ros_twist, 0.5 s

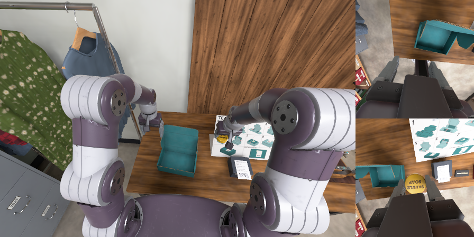R 424 -187 343, 29 0 -96, 0 -100 0, 54. L 418 160 341, -4 1 -100, -9 -100 0, 80. Base. Camera 16 7 904, 67 5 -74, 7 -100 0

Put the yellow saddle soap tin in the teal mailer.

right_twist: {linear: {x: -0.001, y: 0.001, z: 0.001}, angular: {x: 0.00, y: 0.00, z: 0.00}}
right_gripper: {position: 0.044}
left_twist: {linear: {x: -0.001, y: 0.001, z: 0.000}, angular: {x: 0.00, y: 0.00, z: 0.00}}
left_gripper: {position: 0.080}
cmd_vel: {linear: {x: -0.082, y: 0.069}, angular: {z: -0.101}}
